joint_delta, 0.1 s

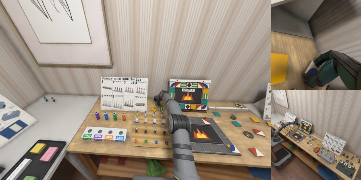R joints 3 58 2 50 9 33 -38, 718 -8 14, 12 -21 -97, 91 42 2, 42, tips 13 11 105, 18 65 106, 4 65 106. Torso joints 364. Base. Camera 29 165 616, 83 6 -55, 7 -100 0

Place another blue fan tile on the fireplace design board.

R500500500500500500500484t500510499i500493499m500498499 B500500500
